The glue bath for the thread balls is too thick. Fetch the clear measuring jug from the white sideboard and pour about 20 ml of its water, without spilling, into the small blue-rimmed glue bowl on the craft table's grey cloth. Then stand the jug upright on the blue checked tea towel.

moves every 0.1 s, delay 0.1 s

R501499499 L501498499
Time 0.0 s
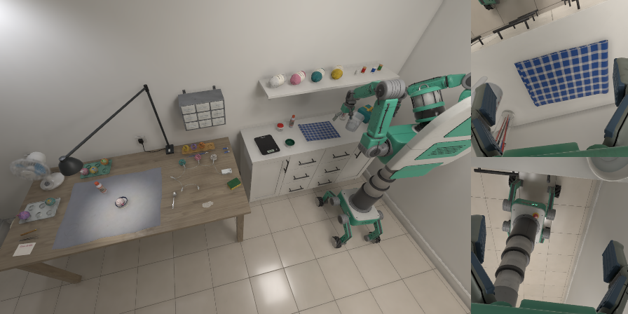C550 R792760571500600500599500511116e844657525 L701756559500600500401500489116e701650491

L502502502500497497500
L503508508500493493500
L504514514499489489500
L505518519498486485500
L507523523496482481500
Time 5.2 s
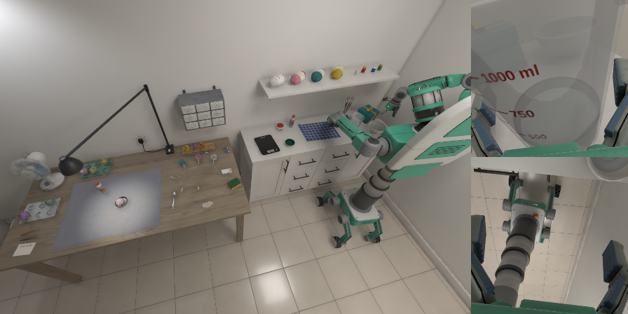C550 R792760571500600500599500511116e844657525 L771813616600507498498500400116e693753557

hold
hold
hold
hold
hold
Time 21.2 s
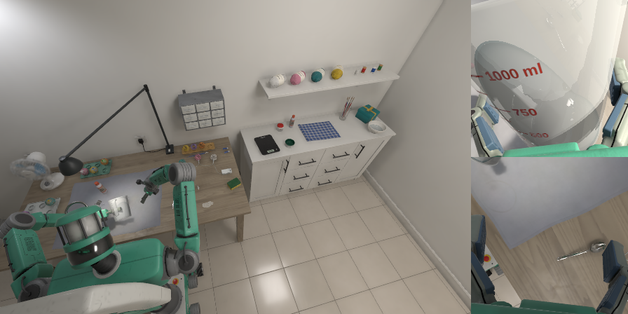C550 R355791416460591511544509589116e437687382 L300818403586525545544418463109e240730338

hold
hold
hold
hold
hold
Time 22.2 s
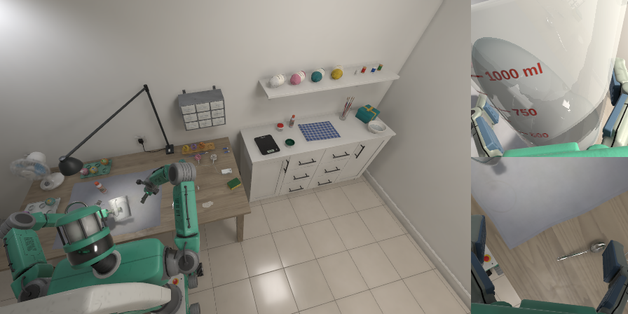C550 R355791416460591511544509589116e437687382 L301818403586526545544418464109e241730338

L502496500
L500495500498500499500
L500495500498500499500
L501495499498500499500
L502495499498500499500
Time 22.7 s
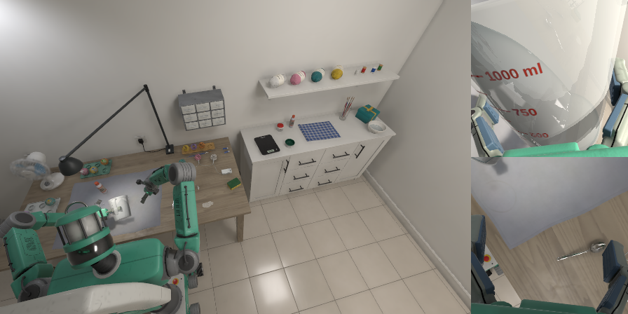C550 R355791416460591511544509589116e437687382 L301817404586526544542416467109e241729339

L501495500498500499500
L501495500498500499500
hold
hold
hold
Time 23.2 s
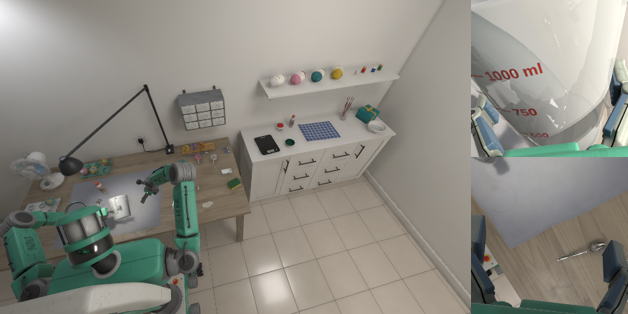C550 R355791416460591511544509589116e437687382 L301816404586526543541414469109e241728339

hold
hold
hold
hold
L501497499499500500500
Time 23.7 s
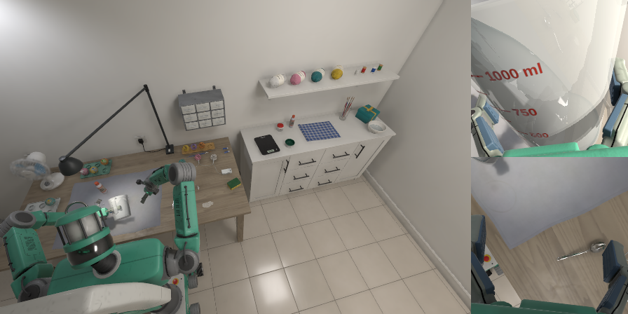C550 R355791416460591511544509589116e437687382 L301816404586526543541414469109e241728339

hold
hold
L501497499
hold
hold
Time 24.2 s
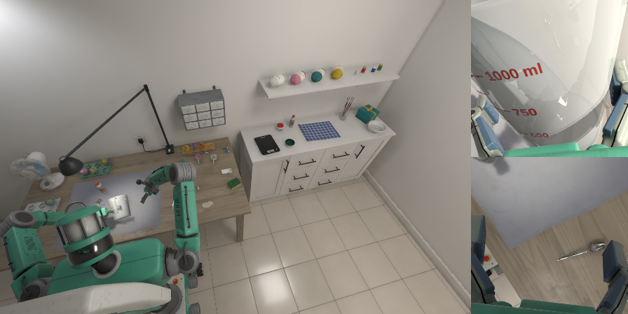C550 R355791416460591511544509589116e437687382 L301816404586526543541414470109e242728339

hold
hold
hold
hold
hold
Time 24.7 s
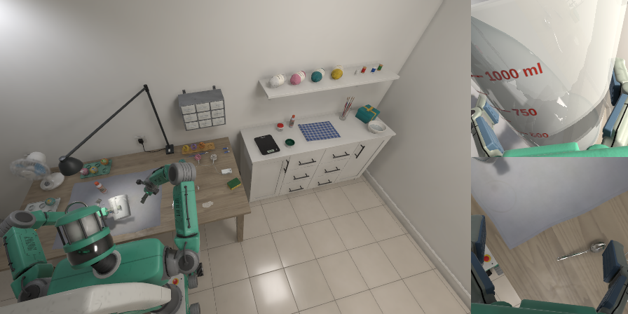C550 R355791416460591511544509589116e437687382 L301816404586526543541414470109e242728339

hold
hold
hold
hold
hold
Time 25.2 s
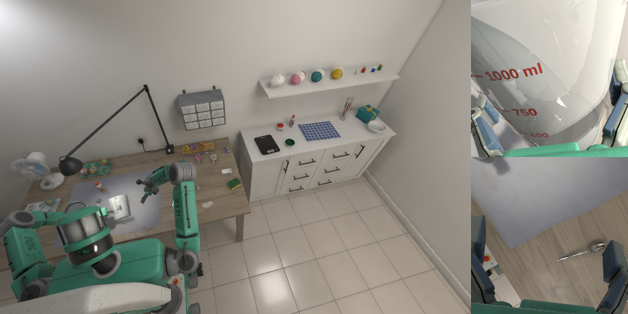C550 R355791416460591511544509589116e437687382 L301816404586526543541414470109e242728339

hold
hold
hold
hold
hold
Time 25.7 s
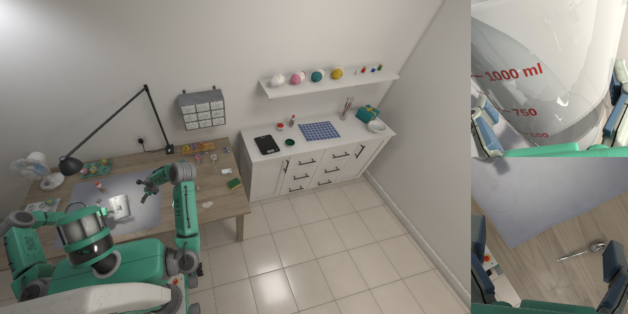C550 R355791416460591511544509589116e437687382 L301816404586526543541414470109e242728339

L501497499499500500500
hold
L502496499
hold
L501497499
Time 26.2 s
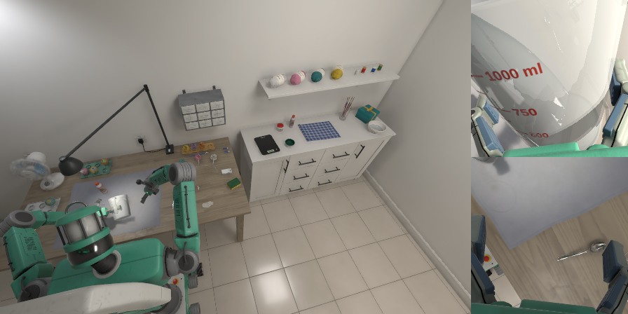C550 R355791416460591511544509589116e437687382 L301816404586527543541414471109e242727339

hold
hold
hold
hold
hold
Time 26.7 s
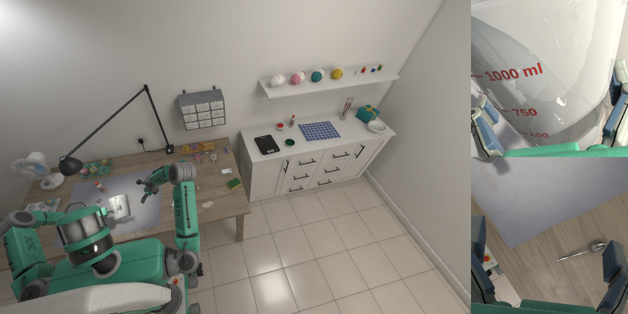C550 R355791416460591511544509589116e437687382 L301816404586527543541414471109e242727339

hold
hold
hold
hold
hold
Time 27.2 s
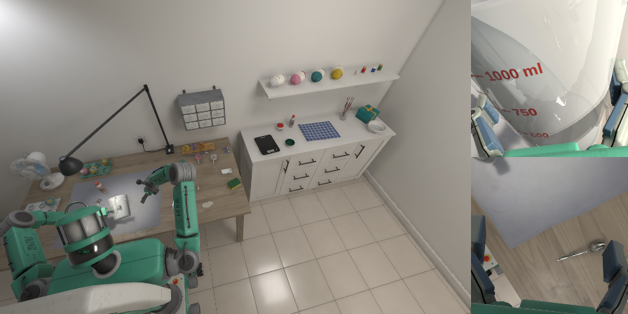C550 R355791416460591511544509589116e437687382 L301816404586527543541414471109e242727339

hold
hold
hold
hold
hold
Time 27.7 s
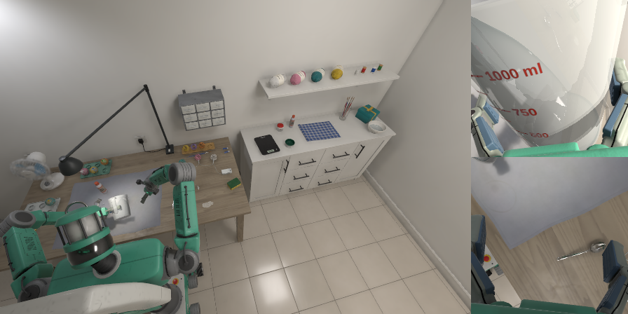C550 R355791416460591511544509589116e437687382 L301816404586527543541414471109e242727339

hold
hold
hold
hold
hold
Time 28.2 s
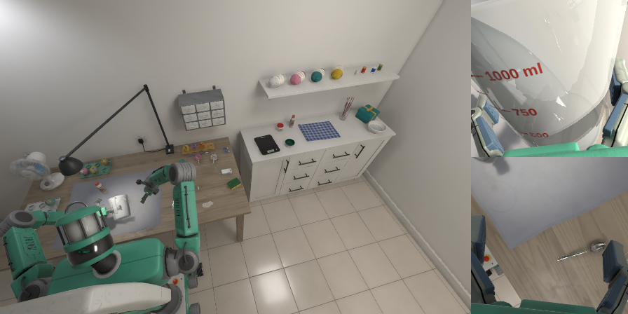C550 R355791416460591511544509589116e437687382 L301816404586527543541414471109e242727339

hold
hold
hold
hold
hold
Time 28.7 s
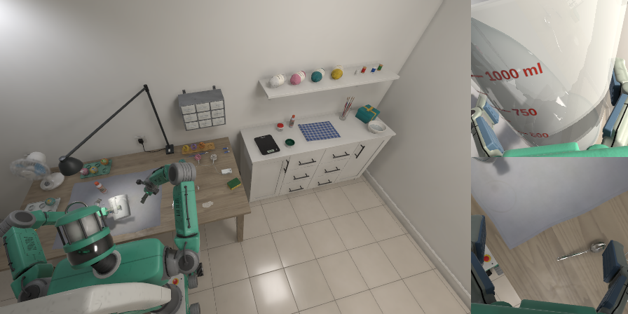C550 R355791416460591511544509589116e437687382 L301816404586527543541414471109e242727339

hold
L501499499501500500500
L502500498503500501500
L502502498505500502500
L501503498507500503500
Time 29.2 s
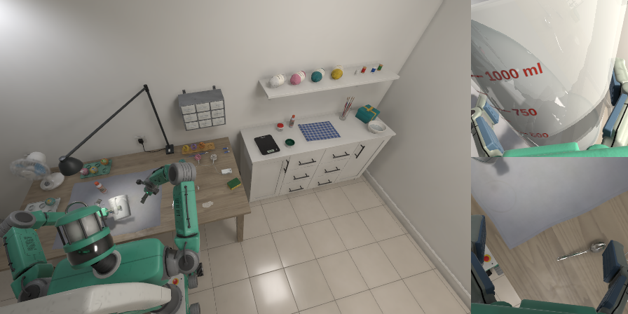C550 R355791416460591511544509589116e437687382 L301817404586526544542415467109e241729339

L501500498509500504500
L501494497511500505500
L501489496513500505500
L500485496515500506500
L499483497516500507500e492495490
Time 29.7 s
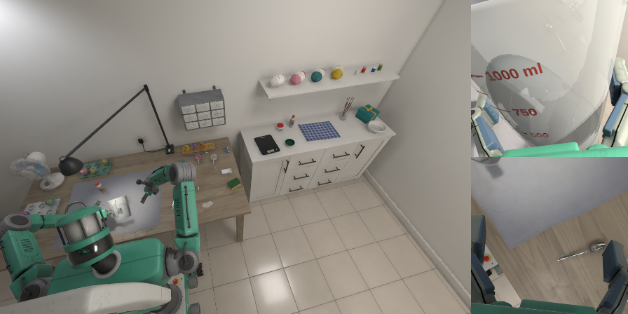C550 R355791416460591511544509589116e437687382 L301815403584524549549429450109e237729334

L499482497516500507500
L499482497516501506500
R502498499 L497481497516501506500
L496481496516500507500
L495480496516500507500
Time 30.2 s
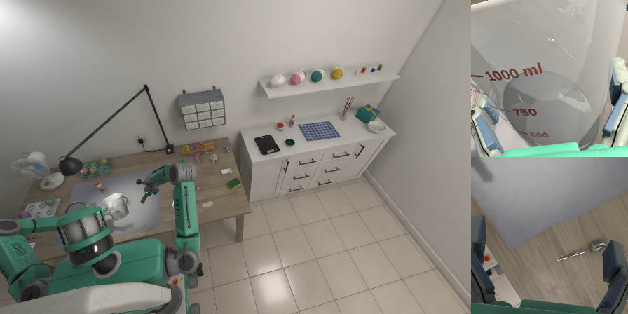C550 R355791416460591511544509589116e437687382 L299806401581519555557453432109e231727327

L495480496516500506500
L494479497515500506500
L493479497515500506500
L492479496516500506500
L493481496515500506500
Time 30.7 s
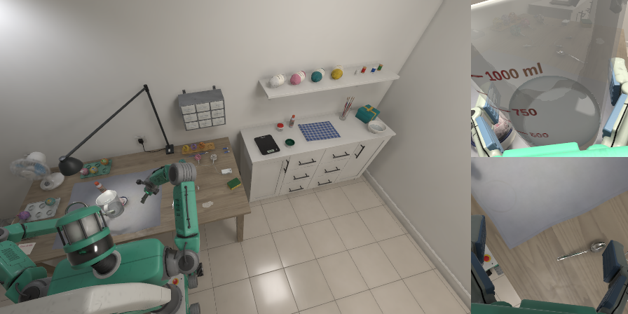C550 R355791416460591511544509589116e437688382 L295797400579513559561478424109e226726319

L494484497512500505500
L495487498509500504500
L496489498507500503500
L498491498505500502500
L500493498503500501500
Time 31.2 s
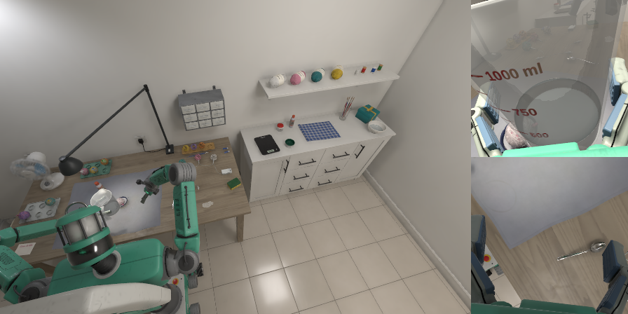C550 R355791416460591511544509589116e437688382 L292791399579508561562497421109e223726313

hold
L501497499
hold
hold
hold
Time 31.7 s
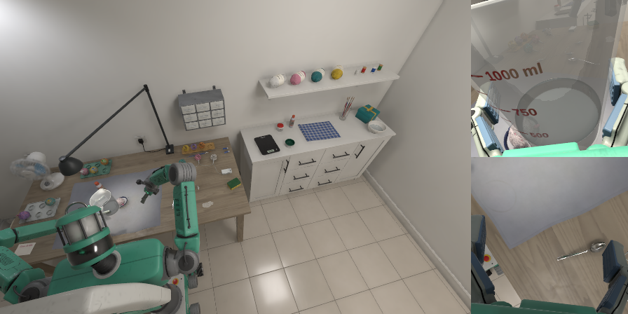C550 R355791416460591511544509589116e437688382 L291791399579507562562499421109e223726312

B500497500
B500493500
L502497500501500501500 B500488500
B500483500
B500478500
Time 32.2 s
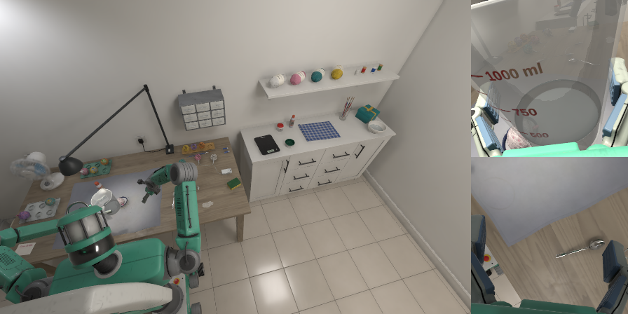C550 R359791417460591511544509589116e442688383 L295791400579507562562500421109e227726313

L504497499 B500474500
B501470500
B501466500
B500461500
B500457500
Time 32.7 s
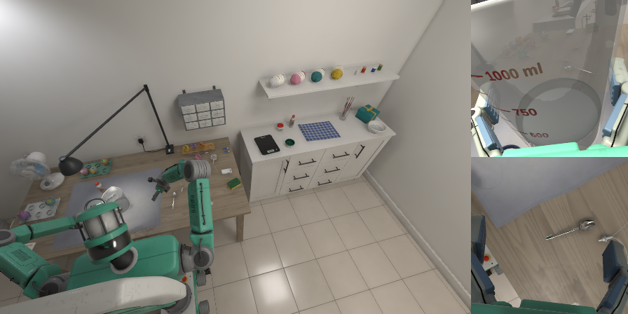C550 R376791421460591511544509589116e458688387 L312791404579507562562500421109e243726317

L502497498500500500500 B500453501
B501449501
B501445500
B501442500
B500439500
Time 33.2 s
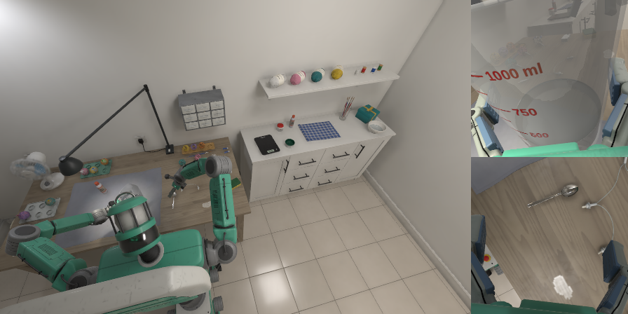C550 R402791428460591511544509589116e485688394 L338791411578507562562500421109e270726323

B500436500
B501433500
B501431500
B501429500
B500427500
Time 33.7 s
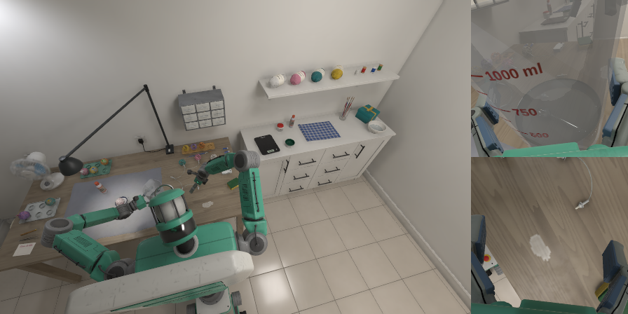C550 R437791436460591511544509589116e519688403 L373791419578507562562500421109e304726332

B500425500
B501424501
B501424501
L501498500 B501423500
B500422500
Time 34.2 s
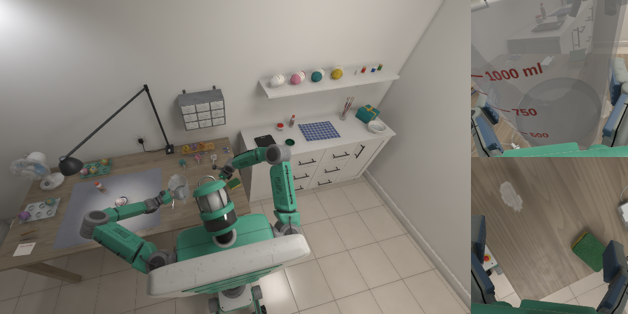C550 R475791446460591511544509589116e558688412 L411791428578507562562500421109e343726341

B501422500
B501423500
B501423500
B500424500
B501425500
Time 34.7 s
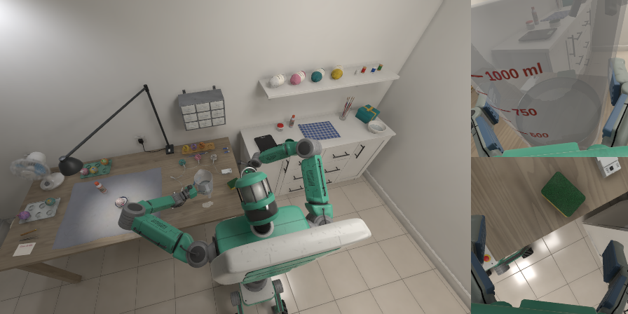C550 R515791456460591511544509589116e597688422 L451791438578507562562500421109e383726351

B501427500
B501428501
B500430501
B500433500
B500436500
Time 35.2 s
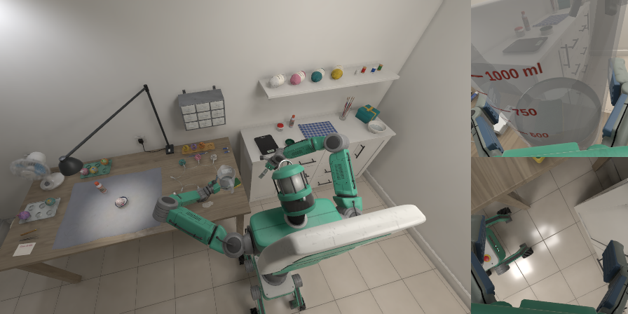C550 R548791464460591511544509590116e626688429 L484791446578507562562500422109e412726358

B501438500
B501441500
B501445500
B500448500
B500452500
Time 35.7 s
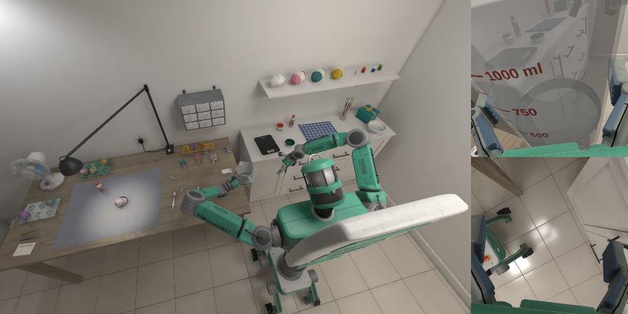C550 R581791472459591511544509590116e663688438 L517791455578507562562500422109e449726367

B500456500
B501460500
B501464500
B500468500
B500473500
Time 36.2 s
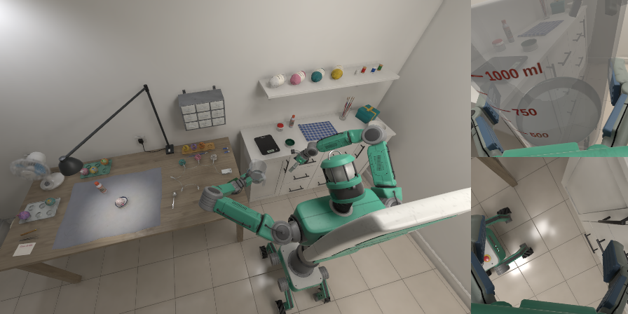C550 R601791477459591511544509590116e682688443 L537791460578507562562500422109e469726372

B500478500
B500482500
B500487500
B500492500
hold
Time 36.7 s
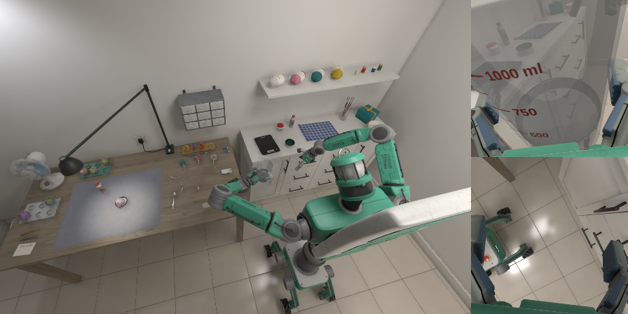C550 R610791479459591511544509590116e691688445 L546791462578507562562500422109e477726374

B502497500
B505492501
B508485501
B512479501
B515474500
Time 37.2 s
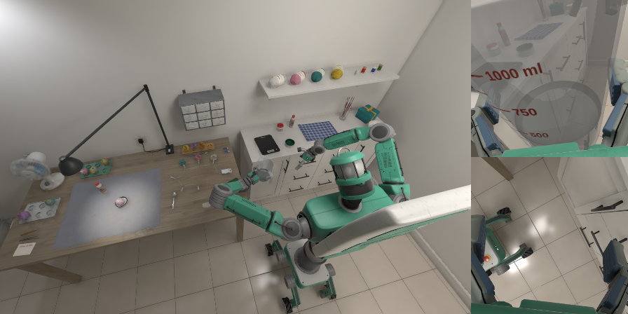C550 R612791483460591511543508590116e696688450 L548791465578506562562500422109e481726378

B518468501
B521463501
B524459501
B527455501
B529451501
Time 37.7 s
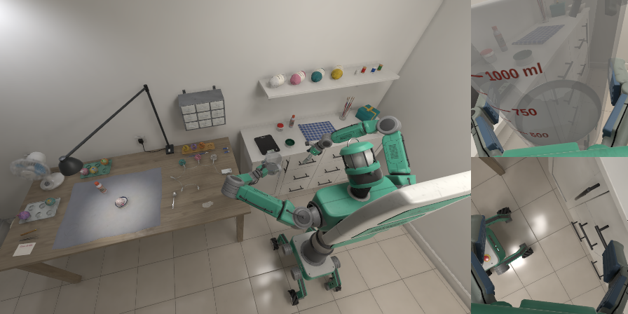C550 R630791499460591510543509590116e713688466 L566791481578507562562500422109e498726394

B531447501
B532443501
B534440501
B536438501
B537436501
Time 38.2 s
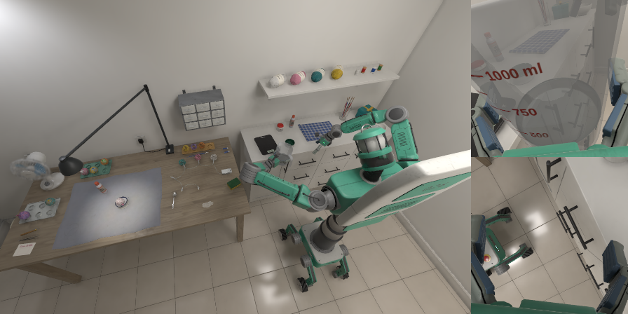C550 R654791523459591510543509590116e737688490 L591791505578507563563500422109e523726417

B537435502
B538435502
B538436501
B537436501
B536437501
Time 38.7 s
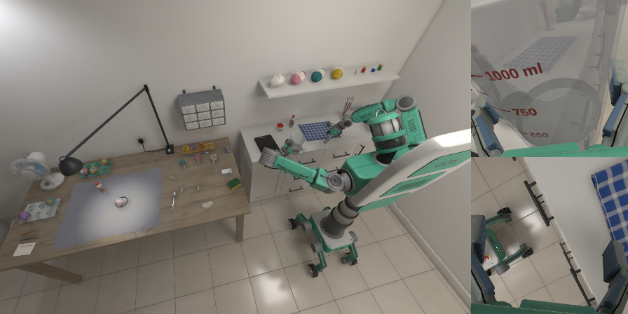C550 R679791548459591510542509590116e759688513 L616791530577507563563500422109e546726438

B535438501
B534440501
B533443501
B531447501
B529450501
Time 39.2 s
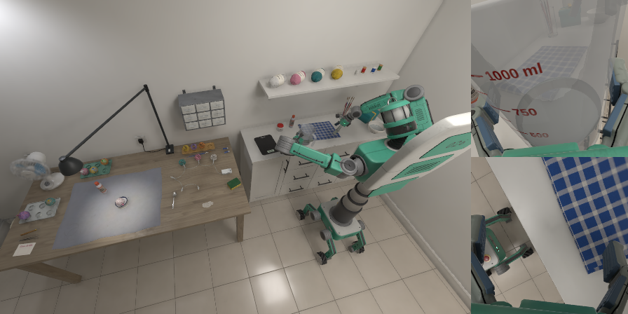C550 R707791575459591510542509590116e790688543 L644791557577507563563500423109e577726468

B526454501
B524459501
B521464501
B518469501
B515474501
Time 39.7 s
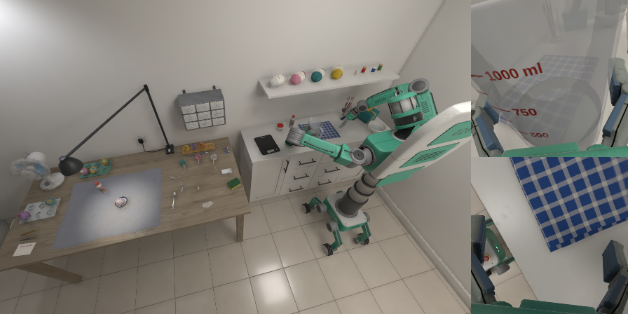C550 R724791592459591510542509590116e806688560 L661791573577507564564500423109e594726484

B511480500
B508486500
B505492500
hold
hold
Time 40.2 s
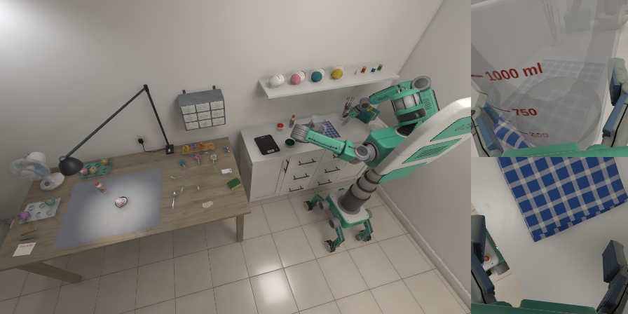C550 R730791598459591510542509591116e812688566 L667791579577507564564500423109e599726490

hold
hold
hold
hold
hold
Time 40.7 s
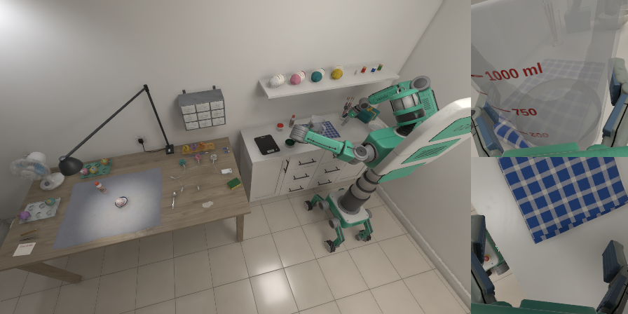C550 R729791597459591510542509591116e812688566 L665791578577507564564500423109e599726489

hold
hold
hold
L506500505
L512503511
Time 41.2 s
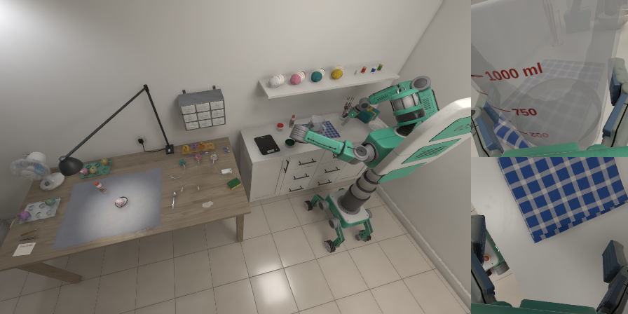C550 R729791597459591510542509591116e812688566 L666791579577507564564500423109e600726491

L518506517
L521508521
L525510525
L527511528
L528512529
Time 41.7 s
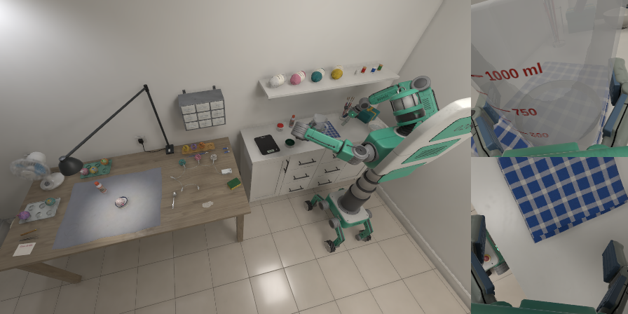C550 R729791597459591510542509591116e812688566 L677797592577507563563500423109e607732505

L529512529
L529512529
L526512528
L519514520
L511514510
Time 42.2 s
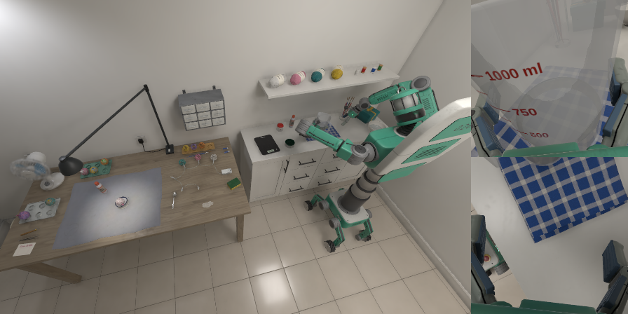C550 R729791598459591510542509591116e812687566 L691805606577507563563500423109e619741519

L504513502
L501511499
L500508499
L500506499
L501502499
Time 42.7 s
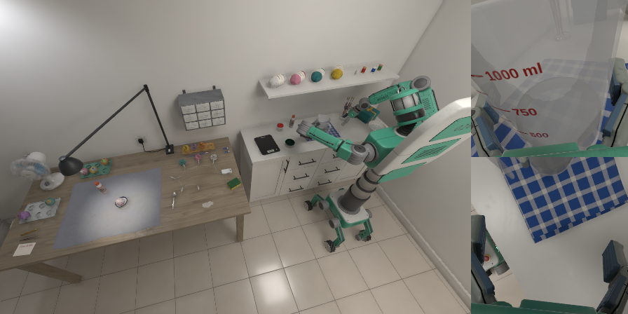C550 R729791597459591510542509591116e812687565 L691811607577507564564500423109e621746521

L502501499
hold
hold
hold
L501499499500500500510
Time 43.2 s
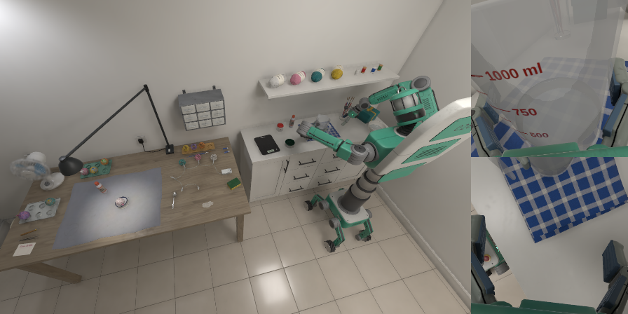C550 R729791597459591510542509591116e812687566 L691812607577507564564500423109e621746521

hold
hold
hold
hold
hold
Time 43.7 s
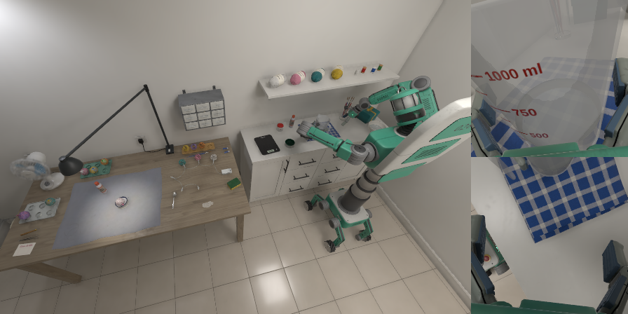C550 R729791597459591510542509591116e812687566 L691812607577507564564500423116e621746521

hold
hold
L498496496
L493495492
L488493488
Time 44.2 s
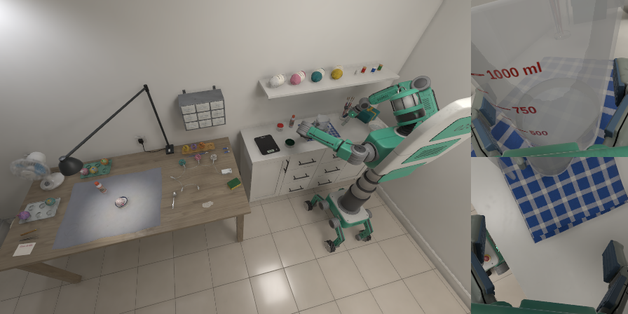C550 R729791597459591510542509591116e812687566 L690811606577507564564500423116e620745520

L484491485
L478487481
L474485477
L472483475501500500500
L472483475e483482477
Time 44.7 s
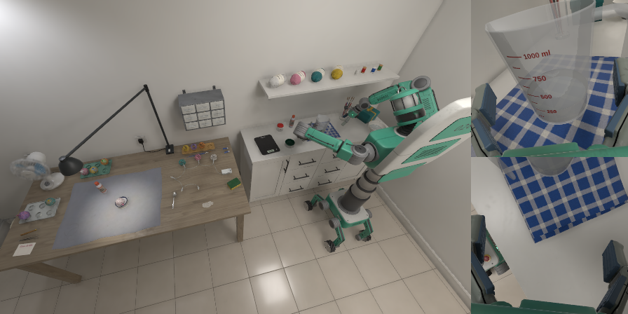C550 R729791597459591510542509591116e812688566 L679806597577507564564500423116e612740512

L475483477
L479485481
L484488484
L487490487
L491492491
